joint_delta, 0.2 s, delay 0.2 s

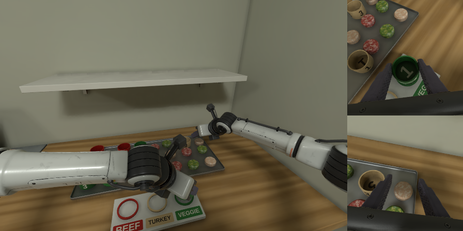R joints 79 42 -83 68 56 -42 -144, 766 -315 60, 77 3 -64, 4 -100 0, 60. L joints 96 10 -100 100 -115 53 52, 484 -143 64, 40 -47 -79, -76 -65 0, 59. Torso joints 343. Base. Camera 160 -23 466, 88 -22 -41, -24 -97 0

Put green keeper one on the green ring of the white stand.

R477494497490481523513500 L488503492507480496511497
